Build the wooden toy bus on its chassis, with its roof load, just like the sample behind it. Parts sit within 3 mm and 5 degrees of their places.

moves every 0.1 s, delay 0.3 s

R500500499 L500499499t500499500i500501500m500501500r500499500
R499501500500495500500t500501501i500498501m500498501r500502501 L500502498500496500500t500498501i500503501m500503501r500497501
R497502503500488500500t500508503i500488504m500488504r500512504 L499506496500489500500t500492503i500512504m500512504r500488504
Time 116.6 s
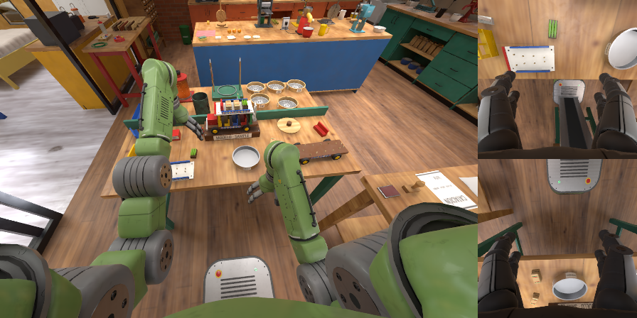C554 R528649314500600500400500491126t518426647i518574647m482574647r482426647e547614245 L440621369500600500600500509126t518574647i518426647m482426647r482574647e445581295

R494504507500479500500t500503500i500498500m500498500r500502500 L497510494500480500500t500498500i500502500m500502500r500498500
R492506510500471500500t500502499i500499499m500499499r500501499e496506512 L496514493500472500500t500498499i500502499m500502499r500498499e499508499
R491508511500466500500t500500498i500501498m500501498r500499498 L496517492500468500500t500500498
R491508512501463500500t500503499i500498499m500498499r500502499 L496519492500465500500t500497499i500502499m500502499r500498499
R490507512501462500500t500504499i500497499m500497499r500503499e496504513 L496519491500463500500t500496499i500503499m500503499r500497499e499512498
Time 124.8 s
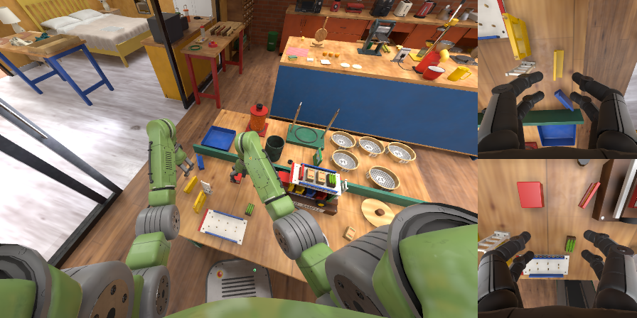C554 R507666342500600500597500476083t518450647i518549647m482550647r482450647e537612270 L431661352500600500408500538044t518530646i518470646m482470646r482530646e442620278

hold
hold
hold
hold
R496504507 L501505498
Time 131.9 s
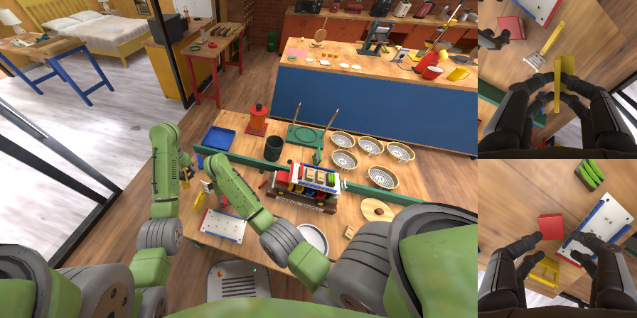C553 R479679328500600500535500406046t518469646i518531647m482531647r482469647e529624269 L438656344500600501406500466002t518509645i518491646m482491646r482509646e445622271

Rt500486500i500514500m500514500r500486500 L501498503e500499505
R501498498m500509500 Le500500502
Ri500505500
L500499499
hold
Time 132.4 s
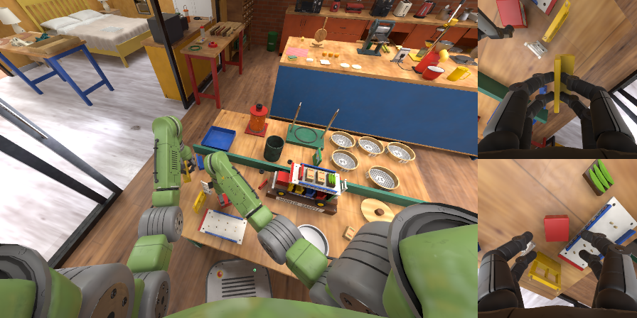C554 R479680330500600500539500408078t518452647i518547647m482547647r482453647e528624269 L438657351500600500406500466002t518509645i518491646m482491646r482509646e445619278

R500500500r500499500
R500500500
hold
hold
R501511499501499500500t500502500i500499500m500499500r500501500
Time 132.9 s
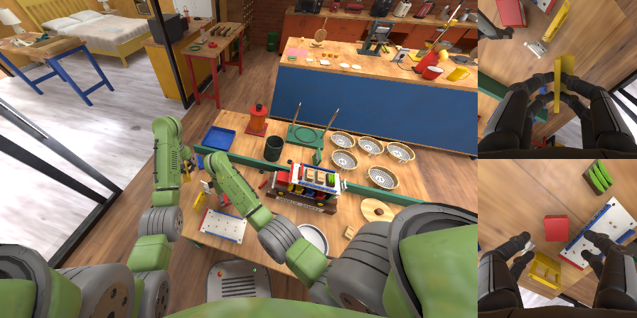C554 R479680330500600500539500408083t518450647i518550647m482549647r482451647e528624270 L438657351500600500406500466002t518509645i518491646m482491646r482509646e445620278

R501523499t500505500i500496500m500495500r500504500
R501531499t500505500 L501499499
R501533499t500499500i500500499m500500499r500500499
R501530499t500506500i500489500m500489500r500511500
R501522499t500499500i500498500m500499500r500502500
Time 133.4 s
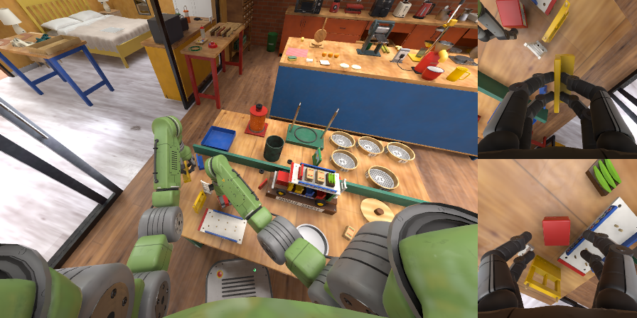C554 R479687331500600500539500408078t518453647i518548647m482547647r482452647e528626270 L438657351500600501406500466002t518509645i518491646m482491646r482509646e445620278

R501511499t500503500i500493500m500493500r500507500
Rt500499500i500503500m500503500r500497500
Rm500503500
hold
R501500499
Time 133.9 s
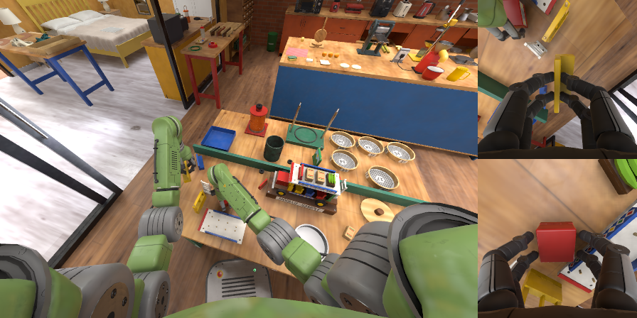C554 R479699330500600500539500408069t518456647i518541647m482540647r482459647e528630270 L438657351500600500406500466002t518509645i518491646m482491646r482509646e445620278

hold
Rt500506500i500494500m500494500r500506500
Rt500511500i500489500m500488500r500511500
Rt500512500i500488500m500488500r500512500
Rt500503500i500496500m500496500r500504500
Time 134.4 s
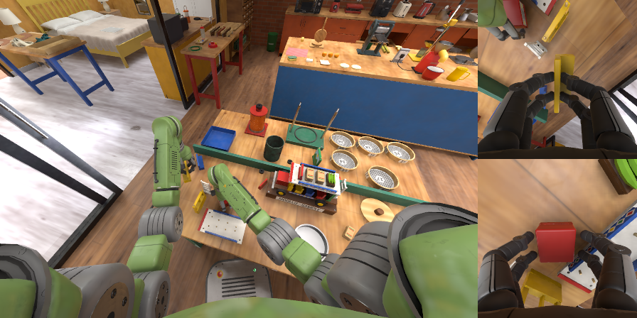C554 R479699330500600500539500408072t518456647i518544647m482544647r482456647e528630270 L438657351500600500406500466002t518509645i518491646m482491646r482509646e445620278

Rt500514497i500479495m500479495r500521495
Rt500526492i500462487m500462487r500537487
Rt500533488i500455480m500455480r500545480
Ri500456481m500456481r500545481
R500494499t500531489r500544482 L498499495
R500485499e499499501 L493499489e497497491
R501475499 L487499483
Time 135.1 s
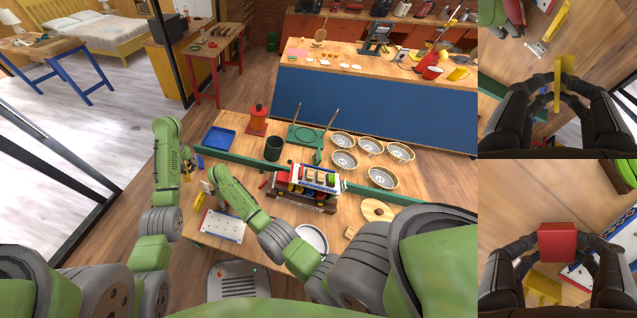C554 R479699330500600500539500408051t518467646i518534646m482533646r482466646e528630270 L438657351500600500406500466002t518509645i518491646m482491646r482509646e445620278

R501466499500502500500 L483500477500500499500
R500462499499503500500 L483499477
R500462499499503500500 L487499482
R501468499500503499500 L492499489
R501476499500503499500 L497499495500500500500
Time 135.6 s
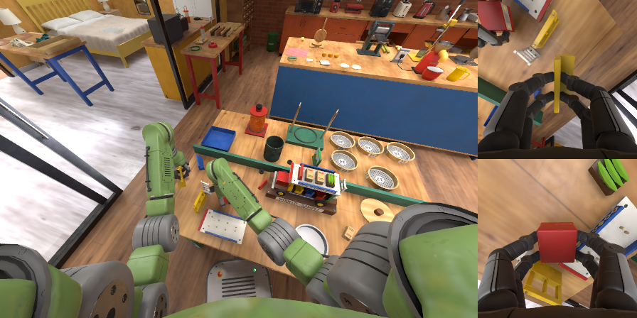C554 R479688330500600501538501407051t518467646i518534646m482533646r482466646e528629269 L432658343501600501406501466002t518509645i518491646m482491646r482509646e443620272

R500485500
R501493500
R501498499
L501499499
hold
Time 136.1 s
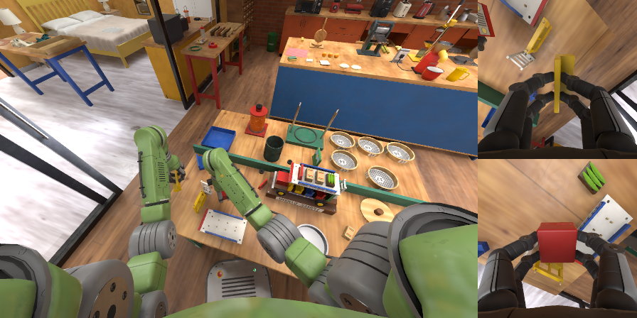C554 R479674330500600500534500406051t518467646i518534646m482533646r482466646e527623271 L428658340501600501406501466002t518509645i518491646m482491646r482509646e442621268

Lt500473483i500540470m500540470
hold
R501499499
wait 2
B499498499
B496493494
B492485488
R504498497 B488477482
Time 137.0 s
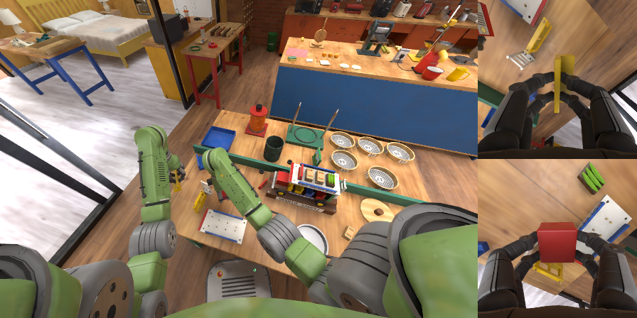C554 R479675330500600500534500406051t518467646i518534646m482533646r482466646e527623271 L428658340501600501406501466002t518509645i518491646m482491646r482509646e442621268

R506498497500500501500 B483470476
B479463470
B475458465
B472452461
B470448458
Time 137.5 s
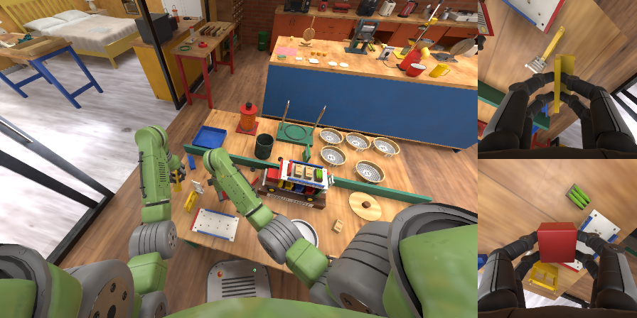C554 R481675330501600500534500406051t518467646i518534646m482533646r482466646e530623269 L430658339502600501406502466002t518509645i518491646m482491646r482509646e445620267

B468445455
B466443452
B464441451
B464440451
B465440451
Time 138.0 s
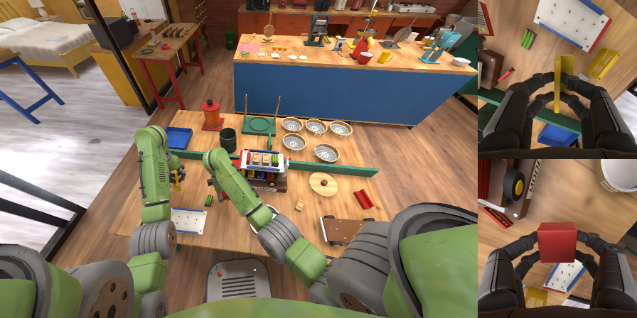C554 R480675330500600500534500406051t518467646i518534646m482533646r482466646e528623270 L429658339501600501406501466002t518509645i518491646m482491646r482509646e443621267

B466442452
B467444454
B469448457
B472452461
B475457465
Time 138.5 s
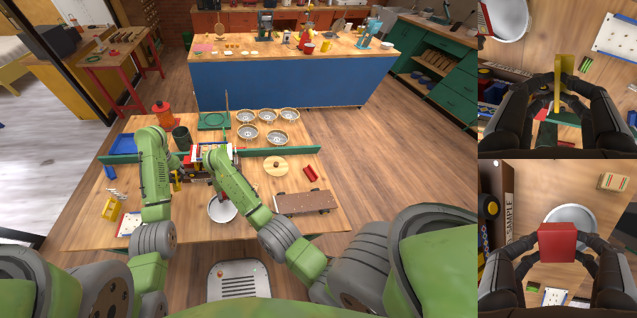C554 R479674330500600500534500406051t518467646i518534646m482533646r482466646e526623270 L428657340501600501406501466002t518509645i518491646m482491646r482509646e442621268

B479462469
B483469475
B487477481
B491484487
B495491492
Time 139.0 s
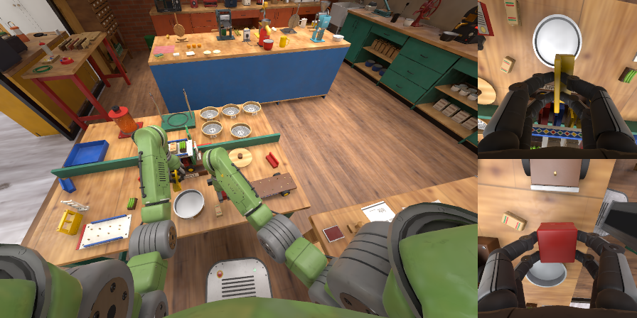C553 R479674331500600500534500406051t518467646i518534646m482533646r482466646e528624270 L428657340501600501406501466002t518509645i518491646m482491646r482509646e443621268

hold
R498499499
hold
hold
hold
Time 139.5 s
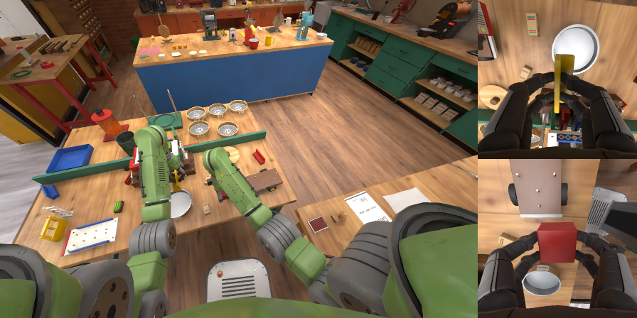C553 R479674331500600500534500406051t518467646i518534646m482533646r482466646e526623271 L428657340501600501406501466002t518509645i518491646m482491646r482509646e441621268

hold
R508501505 L508501499
R514504513 L513505501500501500500e504501501
R520508520501500499500 L517507502e506500500
R524510524 L519508502500501500500e506500499
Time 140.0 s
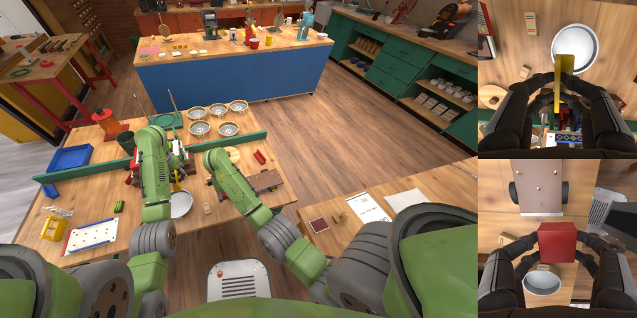C554 R479674330500600500534500406051t518467646i518534646m482533646r482466646e527623270 L428658340501600501406501466002t518509645i518491646m482491646r482509646e442621268

R526511525501501499500 L518507502e505501499
R524511522501501499500 L514505501
R515513513 L508502499
R505514504
R501509500
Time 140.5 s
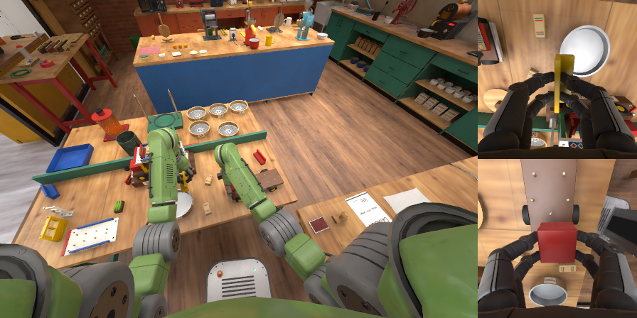C554 R491680342502600501533500406051t518467646i518534646m482533646r482466646e530624276 L437662341501600501405501468002t518509645i518491646m482491646r482509646e445621267

hold
R500499499501500500500
hold
hold
R500500499
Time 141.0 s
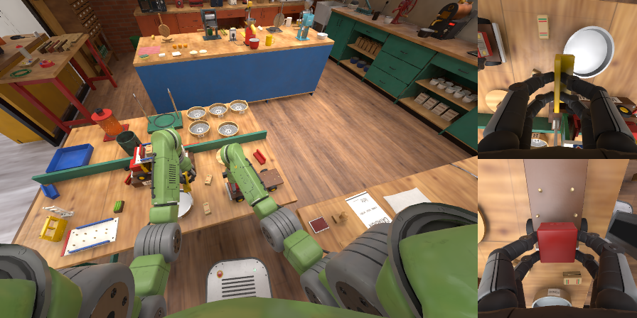C554 R494685345502600501533500406051t518467646i518534646m482533646r482466646e530626277 L439662341501600501405501468002t518509645i518491646m482491646r482509646e446622267

R499501499500500499500
R499503498
R500504498
R501505499
R501504500
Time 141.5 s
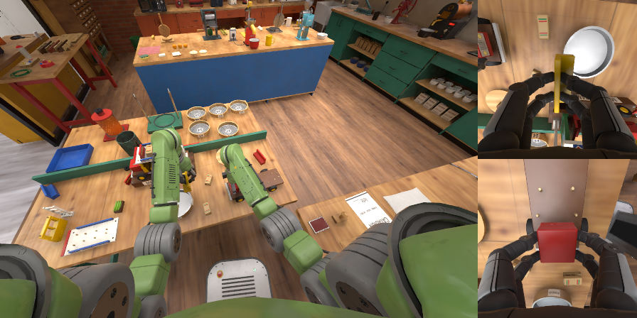C554 R493685345503600501533500406051t518467646i518534646m482533646r482466646e529626277 L438662341501600501405501468002t518509645i518491646m482491646r482509646e445621267

R501504499
R501503499
hold
R500500499
hold
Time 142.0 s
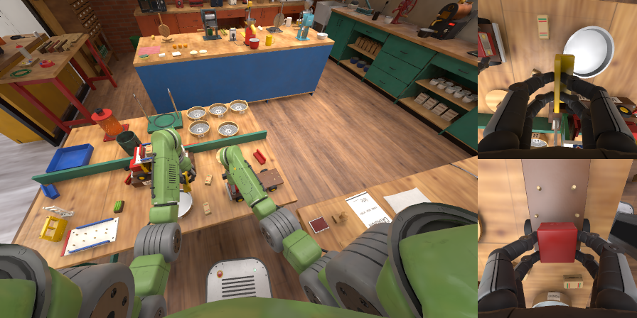C554 R493688345503600501533500406051t518467646i518534646m482533646r482466646e530627277 L439662341501600501405501468002t518509645i518491646m482491646r482509646e446621267

hold
R501500499t500524493i500465488m500465488r500534489
Rt500508499i500487498m500487498r500512498
Rt500499500i500501500m500500501r500500501
Rt500499500i500501500m500501500r500499500
Rt500499500i500501500m500501500r500499500
Rt500499500i500501500m500502500r500499500
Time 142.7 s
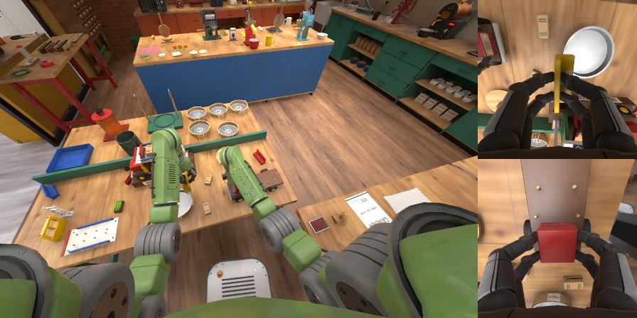C554 R493688345503600501533500406052t518466646i518534646m482534646r482466646e529627277 L439662341501600501405501468002t518509645i518491646m482491646r482509646e446622267

Rt500495500i500505500m500505500r500495500
Rt500494500i500506500m500506500r500494500 Lt500473484
Rt500496500r500496500
Ri500502500m500502500
hold
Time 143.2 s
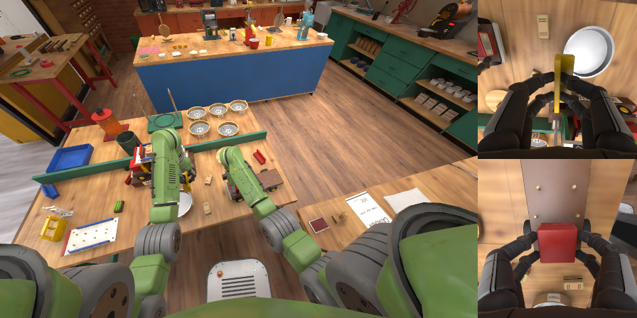C554 R493689345503600501533500406062t518461646i518539647m482539647r482461647e530627277 L439662341501600501405501468002t518509645i518491646m482491646r482509646e446621267

hold
R500491499
R501481499
R506474502501503500500
R513473507500508501500t500503500i500497500m500497500r500503500 L502499499
R524481514500515501500t500504500i500495500m500495500r500505500 L511500500
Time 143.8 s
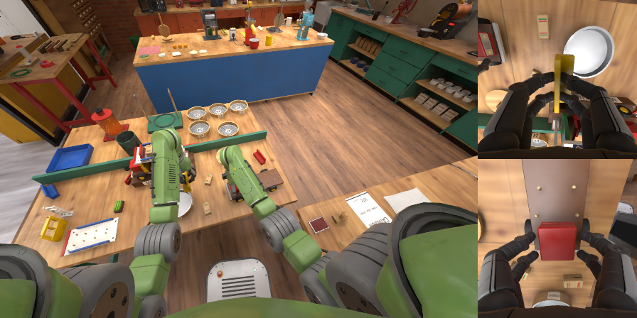C554 R493686345503600501533500406067t518459646i518542647m482542647r482459647e530626277 L439662341501600501405501468002t518509645i518491646m482491646r482509646e446622267

R535492521500521500500t500510499i500485498m500485498r500515498 L522501502
R540498524500524500500t500504500i500496500m500497500r500504500 L533501505
R541500524500525501500t500507499i500491499m500491499r500509499 L542501506
R540499524500525501500t500514497i500482496m500481496r500518496 L548502506
R540498523501524500500t500503501i500498501m500498501r500501501 L551503506
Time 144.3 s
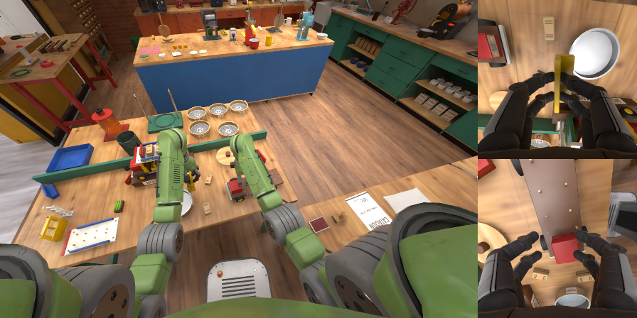C553 R508677354502600501503501400050t518466646i518532646m482532646r482468646e534623282 L447663343501600501405501468002t518509645i518491646m482491646r482509646e448622268

R539498523501524500500 L552502506
R539499523500524500500m500509502 L551502506501501499500
R539499524500524500500t500498500 L551503506
R540499524501525500500r500499500 L551503507
R539498523501525500500 L550502506
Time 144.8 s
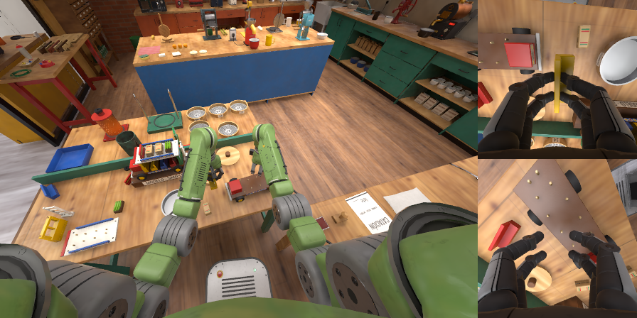C554 R527677366501600501462501407041t518471647i518528647m482528647r482472647e538622288 L471664346500600501405501468002t518509645i518491646m482491646r482509646e455623272

R538498523501524501500 L551502506
R535498521501521501500 L551502506
R530498517500518500500 L549503506
R523498513500514499500 L542510505
R515498508501510500500 L532517504
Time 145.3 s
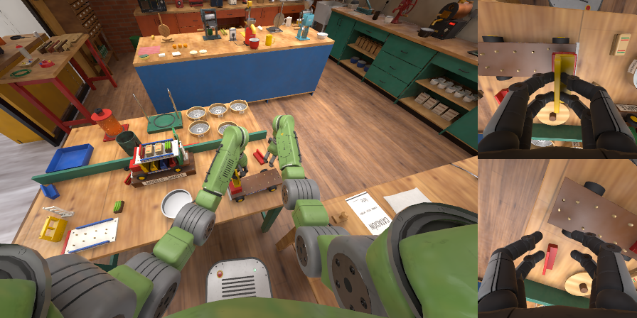C554 R548677379500600500425500434044t518470646i518530647m482530647r482470647e546618300 L499666350501600501405501469002t518509645i518491646m482491646r482509646e467622279

R507498503501505500500 L517523501
L504524500
R498498499500500499500 L498523499
L497518499
L498510499
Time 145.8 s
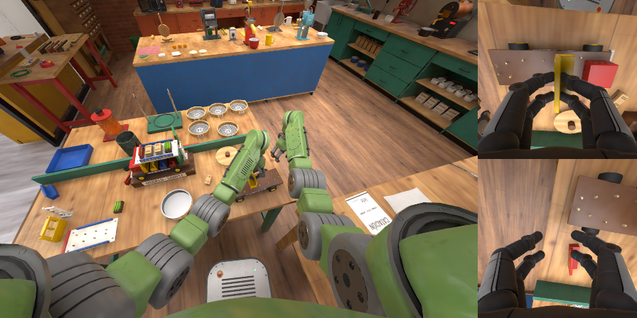C554 R557676385499600500414499450044t518470646i518530647m482530647r482470647e551614307 L516675352500600501405501469002t518509645i518491646m482491646r482509646e477620285

R500500498 L499503499
hold
hold
hold
hold
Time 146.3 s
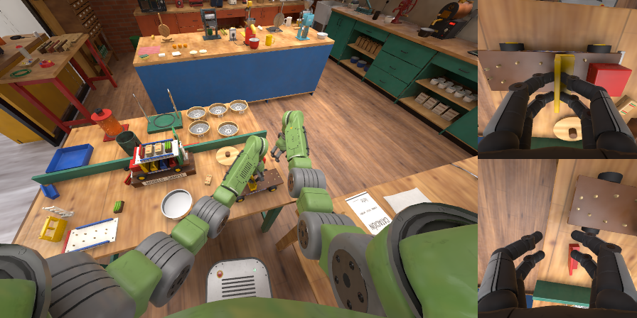C554 R557677385500600500414500450044t518470646i518530647m482530647r482470647e551613307 L517682352501600501405502469002t518509645i518491646m482491646r482509646e477623285

R497498498 L498499498
R496498498 L497499498
hold
hold
hold
L499500500
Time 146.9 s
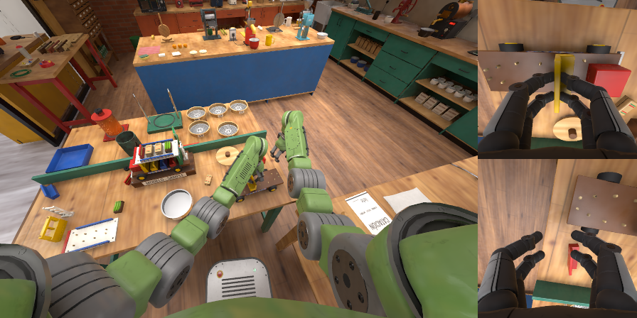C554 R556676385500600500414500450044t518470646i518530647m482530647r482470647e551614307 L516682352501600501405502469002t518509645i518491646m482491646r482509646e476623284

L498501500499500500500
L498503500
L499504499
L499505499
L499504499
L499504499
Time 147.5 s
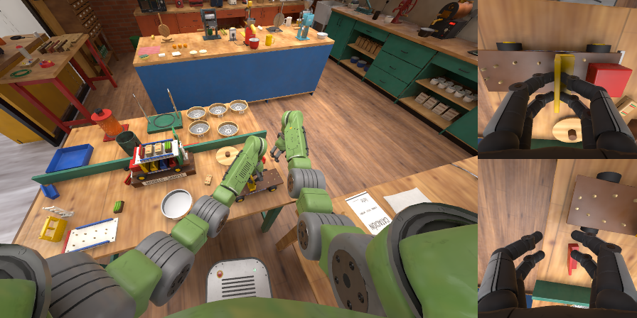C554 R556676385500600500414500450044t518470646i518530647m482530647r482470647e551614307 L516683353501600500405501468002t518509645i518491646m482491646r482509646e476623285

L499504499
L499503498
L499501498
hold
L499499499
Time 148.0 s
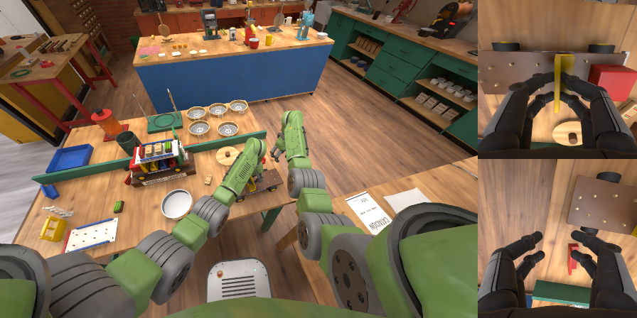C554 R556676385500600500414500450044t518470646i518530647m482530647r482470647e551614307 L516686353501600500405501469002t518509645i518491646m482491646r482509646e476623285

hold
Lt500480489i500532479m500532479r500469481
Lt500493497i500512495m500512495r500488495
Lt500501500i500499500m500499500r500500501
Lt500501500r500501500
Lt500501500i500499500m500499500r500501500
Lt500502499i500499499m500499499r500502499
Lt500505499i500495499m500495499r500506499
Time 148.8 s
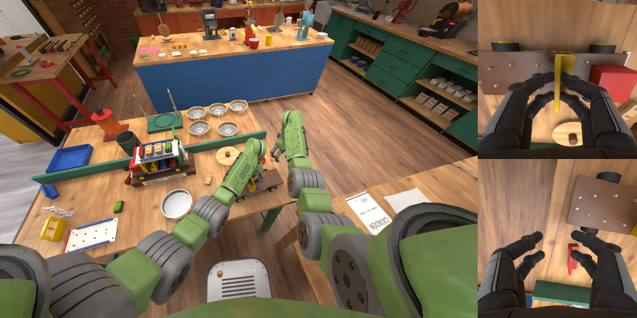C554 R556676385500600500414500450044t518470646i518530647m482530647r482470647e551614307 L516686353501600500405501468005t518510646i518489647m482489647r482510647e476623285

Lt500506501i500494500m500494500r500506500
Lt500504501
Li500498501m500498501
hold
hold
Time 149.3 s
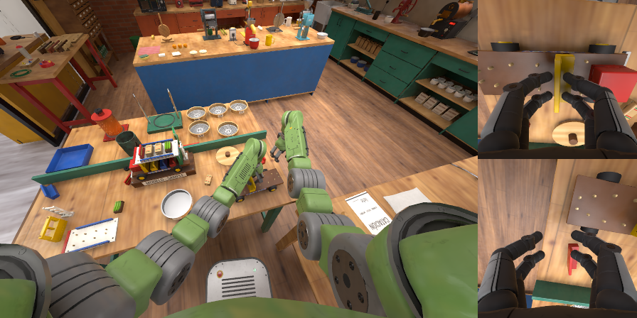C554 R556676385500600500414500450044t518470646i518530647m482530647r482470647e551614307 L516686353501600500405501468017t518517646i518484646m482484646r482516646e476623285

R501502499 L499488499
R502506500500501500500 L497477498t500503500i500497499m500497499r500503500
Re501500504 L487473494t500504500e494495496
L474476488t500502500i500498500m500498500
R499498498 L461483484500501501500t500505500i500495500m500495500r500505500
L451493480t500503500i500496500m500496500r500504500
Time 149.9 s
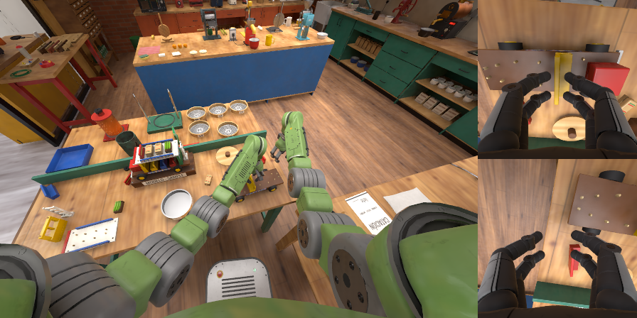C554 R557678385500600500413500450044t518470646i518530647m482530647r482470647e551614307 L515680352501600501405501469022t518519646i518481646m482481646r482519647e476623285

L448497480t500507500i500493500m500493500r500507500
L448499480t500503500i500497500m500497500r500503500
L448499480t500507500i500493500m500493500r500507500
L448499479t500503500i500497500m500497500r500503500
R500499499 L448498479t500504500i500495500m500495500r500505500
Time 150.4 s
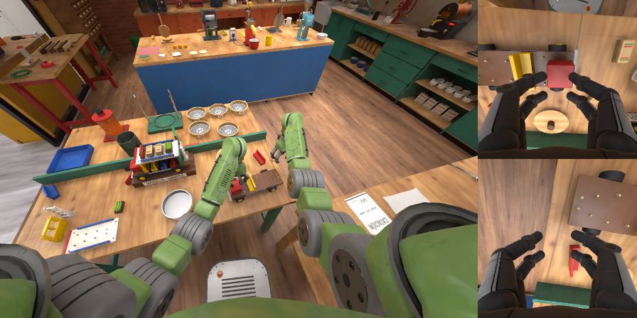C554 R557679385500600500413500450044t518470646i518530647m482530647r482470647e551615308 L493675344501600501405502469035t518526646i518475646m482475646r482525647e465629274

L448498479
L447499479
L448499479
L448499480
L448499480
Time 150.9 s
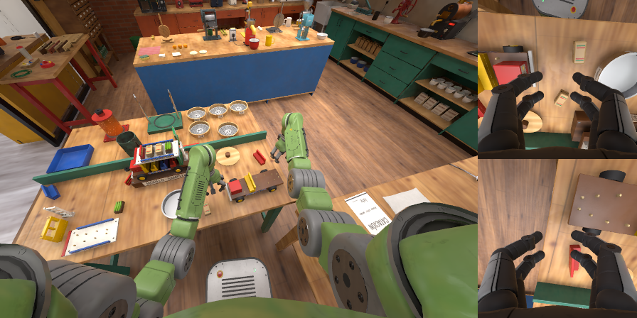C554 R557679385500600500413500450044t518470646i518530647m482530647r482470647e551615308 L465674333501600501405502469047t518531646i518469646m482469646r482531647e453632260

L448498479499501501500
L448498479
L448499479
L448499479
L448498479
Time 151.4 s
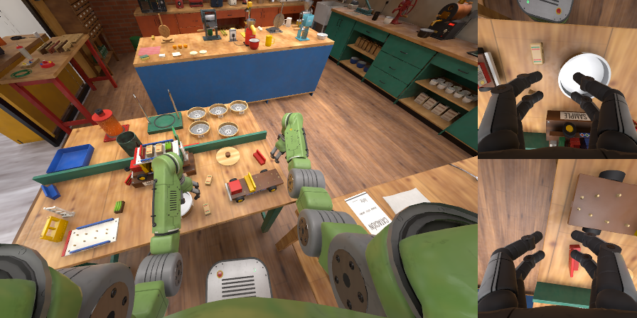C554 R557679385500600500413500450044t518470646i518530647m482530647r482470647e552615308 L438673323501600501405502470047t518532646i518468646m482468646r482532647e447632249

L449498480
L449498480
L448499479
L448499479500501501500
L448498479
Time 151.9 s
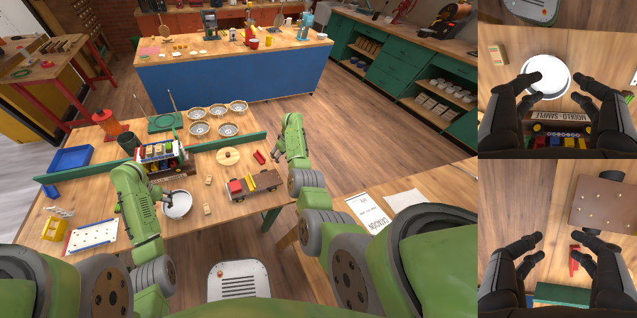C554 R557679385500600500413500450044t518470646i518530647m482530647r482470647e552615308 L410672312501600501405501470047t518532646i518468646m482468646r482532647e444630246

L448498479
L449498479
L448498479
L448498479
L449497479500500502500
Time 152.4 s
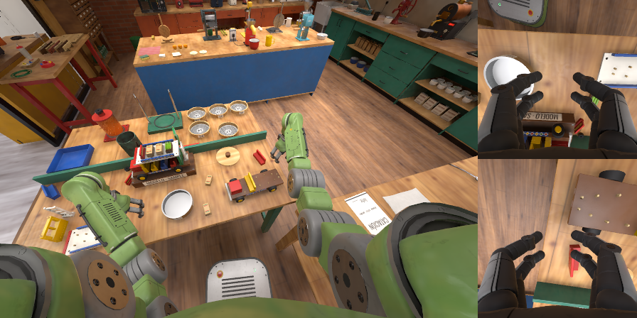C554 R557679385500600500413500450044t518470646i518530647m482530647r482470647e552615308 L383671302501600501404502471047t518532646i518468646m482468646r482532647e437628249

L449497479
L449498479
L449498479
L449497479
L449497479500501501500
